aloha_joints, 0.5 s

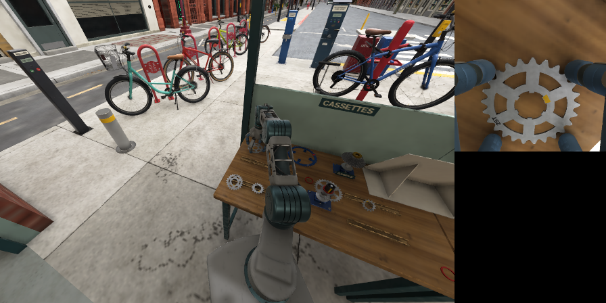R joints 31 -19 61 51 0 68 -53, 715 -201 17, 0 0 -100, 76 65 0, 99, tips 0 -60 157, 59 0 158, 0 59 158, -59 0 158. Torso joints 595. Base. Head -12 45. Camera 19 146 719, 69 -15 -71, -21 -98 0
[0.545, -0.325, 1.063, 0.892, -0.002, 1.186, -0.920, 0.62, 0.000, -0.060, 0.157, 0.059, 0.000, 0.158, 0.000, 0.059, 0.158, -0.059, 0.000, 0.158, 0.595, 0.000, 0.000, 0.000, -0.211, 0.787]

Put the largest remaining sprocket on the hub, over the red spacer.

[0.542, -0.324, 1.069, 0.887, 0.010, 1.188, -0.927, 0.39, 0.000, -0.041, 0.157, 0.042, 0.000, 0.158, 0.000, 0.042, 0.158, -0.042, 0.000, 0.158, 0.595, 0.000, 0.000, 0.000, -0.211, 0.787]
